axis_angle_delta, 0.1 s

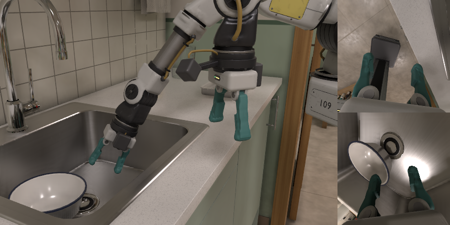R 600 -328 121, 48 -3 -88, -88 5 -48, 52. L 432 -37 310, 0 0 -100, 0 -100 0, 72. Camera 675 385 490, -30 -90 -32, -95 32 0

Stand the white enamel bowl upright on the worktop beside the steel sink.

right position: 2.5 1.8 0.0; rotation: -0.03 -0.12 -0.99 3.0
left position: 0.0 0.0 0.0; rotation: -0.85 -0.52 -0.09 0.1
